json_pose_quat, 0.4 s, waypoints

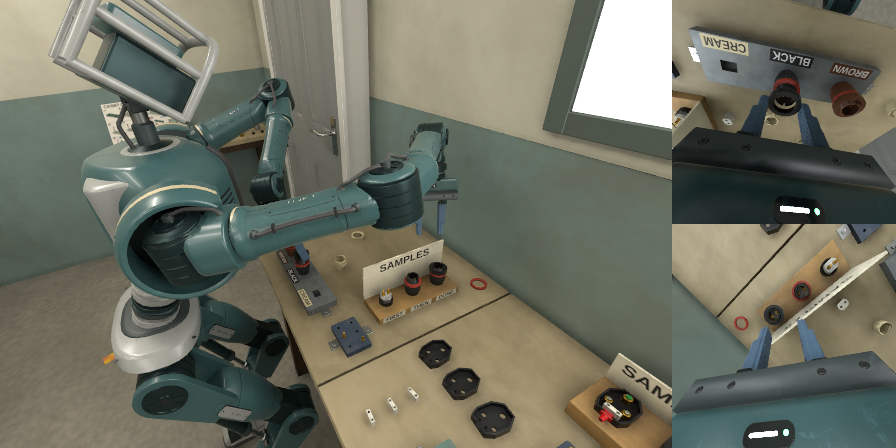R 545 -187 172, -12 -23 -97, -88 48 -1, 38. L 280 -2 91, 26 -1 -97, 4 100 0, 42. Base. Camera 103 -684 598, 33 79 -53, 90 -43 -8
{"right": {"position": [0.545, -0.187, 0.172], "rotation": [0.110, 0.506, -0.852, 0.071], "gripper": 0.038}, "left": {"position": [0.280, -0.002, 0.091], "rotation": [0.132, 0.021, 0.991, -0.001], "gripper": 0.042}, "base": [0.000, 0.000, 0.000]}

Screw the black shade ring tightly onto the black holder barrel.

{"left": {"position": [0.280, -0.002, 0.082], "gripper": 0.036}}
